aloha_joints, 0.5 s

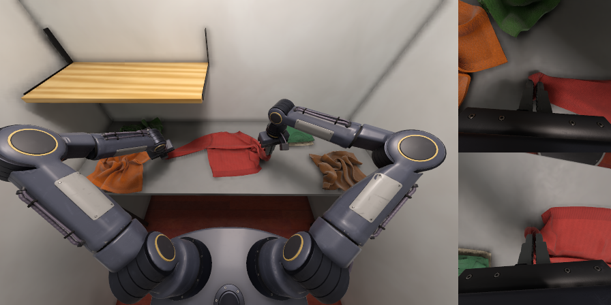R joints 34 47 68 98 -62 83 -144, 474 -179 925, 3 -2 -100, -24 97 -3, 4. L joints 34 37 30 105 -85 43 84, 531 340 829, 37 23 -90, 54 -84 1, 5. Torso joints 462. Base. Head 0 52. Camera 48 0 1468, 61 0 -79, 0 -100 0
[0.586, 0.650, 0.525, 1.831, -1.479, 0.743, 1.459, 0.04, 0.596, 0.813, 1.187, 1.707, -1.090, 1.453, -2.514, 0.04, 0.462, 0.000, 0.000, 0.000, 0.000, 0.908]

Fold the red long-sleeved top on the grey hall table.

[0.585, 0.652, 0.523, 1.831, -1.483, 0.742, 1.462, 0.06, 0.662, 0.803, 1.180, 1.664, -1.050, 1.459, -2.408, 0.00, 0.463, 0.000, 0.000, 0.000, 0.002, 0.906]
